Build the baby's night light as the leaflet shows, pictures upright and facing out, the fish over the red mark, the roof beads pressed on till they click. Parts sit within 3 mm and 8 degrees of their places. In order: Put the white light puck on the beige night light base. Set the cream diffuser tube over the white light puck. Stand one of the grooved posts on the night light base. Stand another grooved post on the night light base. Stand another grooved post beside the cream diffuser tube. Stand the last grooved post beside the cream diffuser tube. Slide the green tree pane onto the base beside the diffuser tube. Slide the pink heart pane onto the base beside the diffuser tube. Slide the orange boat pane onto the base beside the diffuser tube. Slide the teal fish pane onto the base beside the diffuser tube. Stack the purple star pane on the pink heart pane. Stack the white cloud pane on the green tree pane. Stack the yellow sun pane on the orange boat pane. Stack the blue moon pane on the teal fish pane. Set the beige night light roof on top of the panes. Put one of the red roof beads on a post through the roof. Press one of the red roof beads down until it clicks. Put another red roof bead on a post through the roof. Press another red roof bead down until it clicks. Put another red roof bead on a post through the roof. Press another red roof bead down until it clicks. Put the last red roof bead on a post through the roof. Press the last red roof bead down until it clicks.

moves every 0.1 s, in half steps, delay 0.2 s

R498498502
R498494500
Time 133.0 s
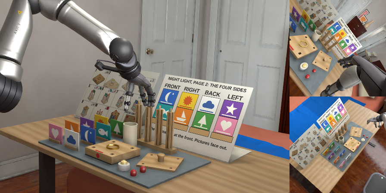C511 R497569560500600500561500579081t513490603i518589604m503590605r489590602e420492548

R498482500e500484500
R498464500e500466500
R498446502e498450500
R498436502e496444499
R498434502e496444499
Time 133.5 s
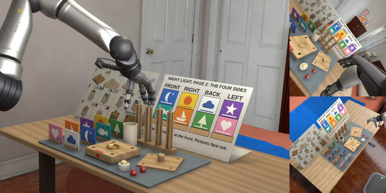C511 R497566560500600500562500579081t513490603i518589604m503590605r489590602e419488548

R498440500e498446500
R498444500e500446500
R498444502e500446500
R498444502e500446500
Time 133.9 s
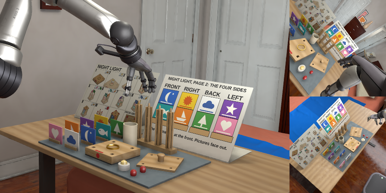C511 R497556560500600500561500579081t513490603i518589604m503590605r489590602e419479548

R498446502e500446500
R498454502e504448501
R498470500e506458501
hold
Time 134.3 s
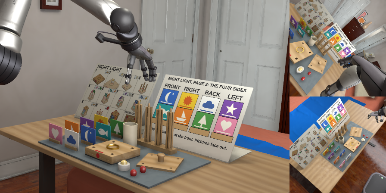C511 R497547560500600500561500579081t513490603i518589604m503590605r489590602e419470548

hold
hold
hold
hold
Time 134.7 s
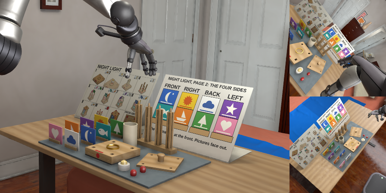C511 R497545560500600500561500579081t513490603i518589604m503590605r489590602e420467548

Rr500497501
Ri501500500m501500500r500480499
Ri502500500r501451484
Rm502500500r502450462
Rr502469458
hold
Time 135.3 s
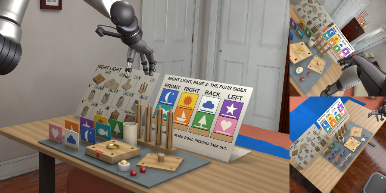C511 R498544560500600500561500579081t513490603i519589604m504590605r490551594e420467548

Rr500500488
Rr500501495
R495504503t500505501i500492501m500494500
R493524509500496500500t500512501m500488500
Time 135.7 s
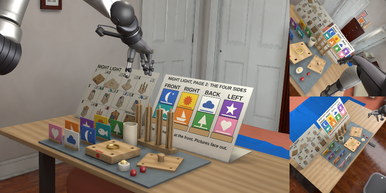C511 R498544560500600500561500579081t513489603i520589604m505590605r491533557e420467548

R490550517500492500500t500508501i500494500m500489500
R488586527500488500500t500505500i500495500m500495500
R485616534500484500500t500502500i500499500
R482640540500480500500t500512501i500494501m500495500r500500498
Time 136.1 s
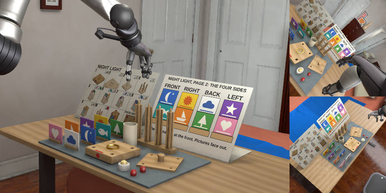C511 R497549562500600500559500580068t513499605i520580605m505578605r491534556e423468549

R480650544500478498500t500502500i500499500m500499500r501500500
R478654543500478498500t500510500i500494500m500495499r500500499
R476654545500478498500t500496500i500501500m500501500r500500501
R476656545500478500500t500496500
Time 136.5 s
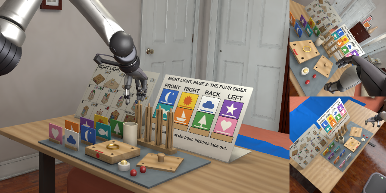C511 R494572568500600500550500587058t513505605i520576606m505576605r492534555e436476552

R476654543500480500500e564614551
R478648541500480500500t500498499e552618550
R481632538502482498500
R484604530502486498500
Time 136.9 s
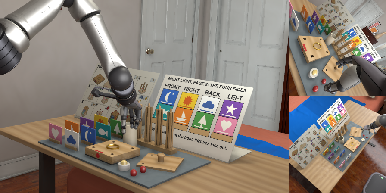C511 R491598575500600499539501592061t513503605i520577606m505576605r492534556e447493560

R487572520502490498500
R490538511
hold
hold
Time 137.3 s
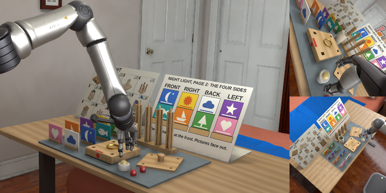C511 R488614580500600500532500595062t513502604i520577606m505576605r492534556e451504564

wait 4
R496496499
hold
hold
hold
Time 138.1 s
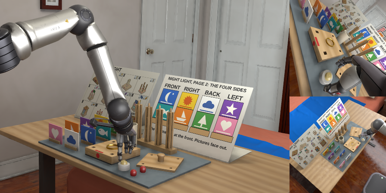C511 R488616580500600500531500595062t513502604i520577606m505576605r492534556e451506564

R498516500t500506500i500497499m500495500
R498534500
R498548500t500506500i500496500m500495500
R498548500t500505500i500494500m500495500
R498534500498498500500t500505500m500495500
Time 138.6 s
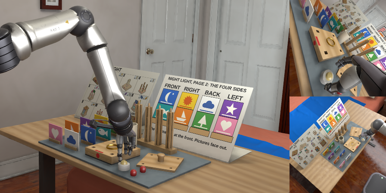C511 R488618580500600500531500595055t513506604i519574605m505573605r492534556e452508564

Rt500505500i500495500m500495500
Rt500504500i500495500m500495500
R496500499500500500500t500504500i500495500m500495500
Rt500504500i500495500m500495500
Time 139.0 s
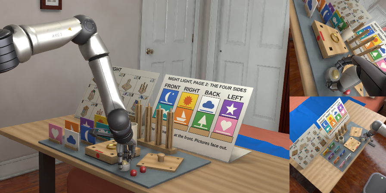C511 R488624580500600500530500595042t513513604i519567605m505566605r492534556e453514565

R498498500t500504500i500495500m500495500
Rt500499500i500495500m500499500
Rt500501500i501500500m500499499
Rt500508499i500498500m500496499r500500499
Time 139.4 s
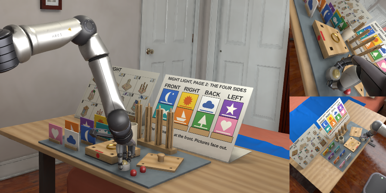C511 R488624580500600500531500595035t513515605i520562605m505562606r492534556e453514565

Rt501516497i499496499m500493498r500500497
Rt501518496i499493498m500491497
Ri499492498r500500498
Rt501517496i499491498m500490497r500500498
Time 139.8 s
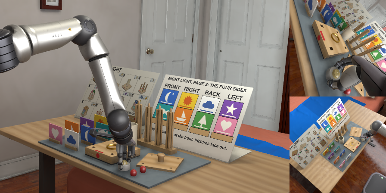C511 R488624580500600500531500595033t513516604i520562605m505562605r492534554e453514565

Rr500500498
R498488500r500500498
R498468502
R484446510r500500498
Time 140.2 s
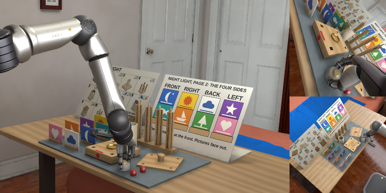C511 R488624580500600500531500595032t513516604i520561605m506561605r492534551e453514565

R464430523
R439430546
R417444573r500501498e418444535
R421460602e418460537
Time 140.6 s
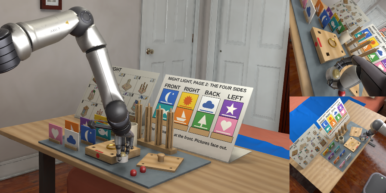C511 R484615583500600500531500595032t513516604i520561605m506561605r492534549e448504566

R447470624e451472518
R480480630e488488502
R504492620r500501499e512508498
R514510591e518526502
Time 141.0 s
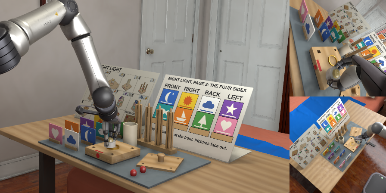C511 R474610599500600499531500595032t513516604i520561605m506561605r492535547e439499570

R511528554e515540508
R503532523e507536511
R499524506e503526508
Re499510504
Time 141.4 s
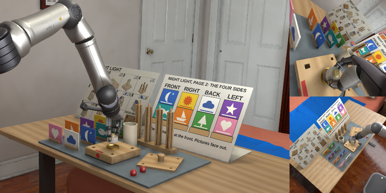C511 R475612613500600499531501595032t513516604i520561605m506561605r492536547e441502570

hold
hold
hold
hold
R500500498498500498500
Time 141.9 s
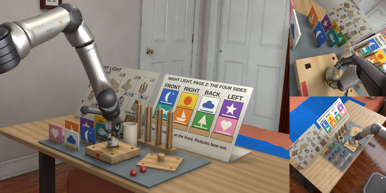C511 R475614613500600500531500595032t513516604i520561605m506561605r492536547e441505571

R500504498
R500508498
R498510500
R498512500
R498510500
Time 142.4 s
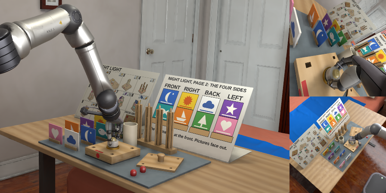C511 R476615613501600499531501595032t513516604i520561605m506561605r492536547e441506571

hold
R498502500
R498500500
hold
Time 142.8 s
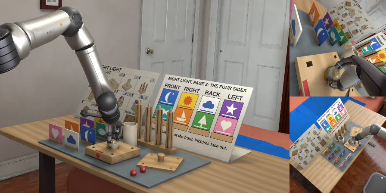C511 R476617613501600499531501595032t513516604i520561605m506561605r492536547e441508572

hold
R498498500t501511498i500495499m500494499
R498496500t500502500i500499500m500499500
R498494500t500499500i500501500m500501500
R498490500t500498500i500503500m500502500
R498478500t500497500i500504500m500504500
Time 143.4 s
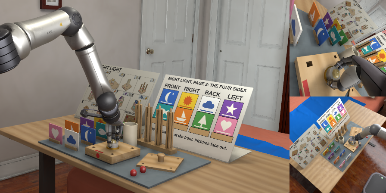C511 R476617613501600499531501595034t513515604i520562605m506562605r492536547e441508572

R498464500t500494500i500506500m500507500r500499501
R498444500t500488500i500512500m500513500r500499504
R498430498t500490500r500500505
R498432500r500500505
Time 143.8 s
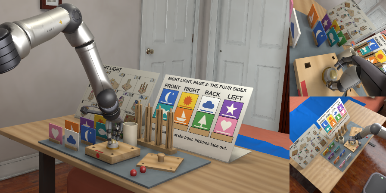C511 R476613613501600499530501595045t513510604i520567605m506568606r492535547e441505571

R498444500r500499504
R498466500i500501500r500499504
R498482500
hold
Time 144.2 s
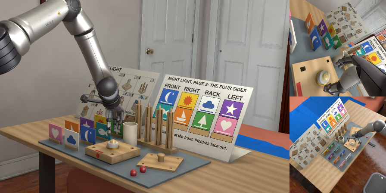C511 R476603613501600499531501595062t513502604i520576605m506577606r492534553e441496567

hold
hold
B503502503
B510508512
B520517524
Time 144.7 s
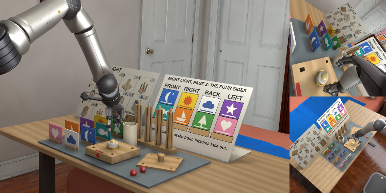C511 R476602613501600499530501595062t513502604i520576605m506577606r492534555e441495567

B530526536
B538534545
B544540552
B546542556
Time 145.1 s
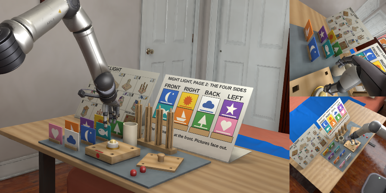C511 R468602634501600499523500597062t513502604i520576605m506577606r492534555e435495589

B546542557
B544540554
B540536548
B532529540
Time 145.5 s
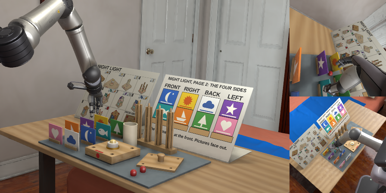C511 R446602676501600499507501600062t513502604i520576605m506577606r492534555e421495625

B523520529
B513511516
hold
hold
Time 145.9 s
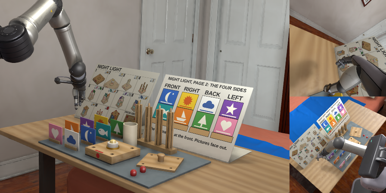C511 R427602701501600499496501600062t513502604i520576605m506577606r492534555e410494644

hold
hold
hold
hold
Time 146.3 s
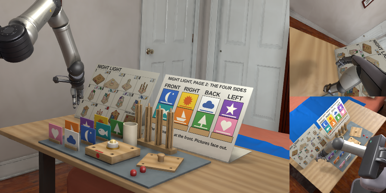C511 R428602700501600500496501600062t513502604i520576605m506577606r492534555e411495644

hold
hold
R503482492500498500500t500492500i500509500m500508500
R512468486500494500500
